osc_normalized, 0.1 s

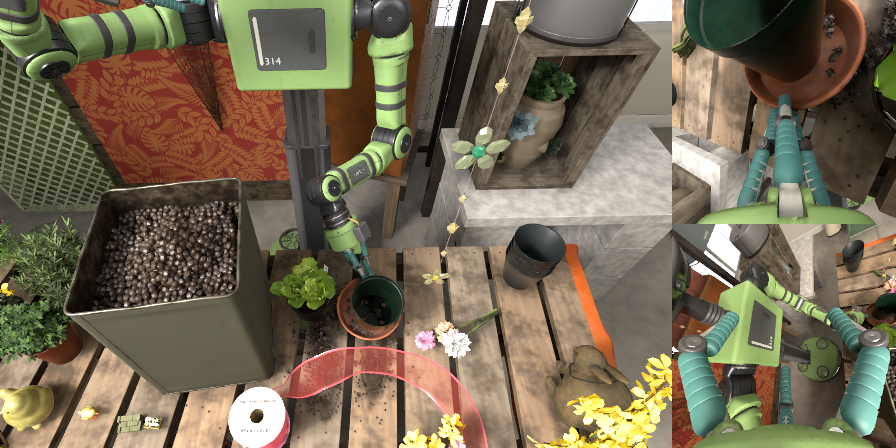R 329 -102 643, -35 80 -48, 93 37 -5, 102. L 469 160 56, 49 40 -77, 51 -85 -12, 12. Camera 970 96 867, -63 0 -78, 1 100 -2

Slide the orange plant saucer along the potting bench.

[0.000, 0.000, 0.000, 0.000, 0.000, 0.000, -1.00, 0.036, -0.005, -0.017, 0.004, 0.022, 0.002, 1.00]
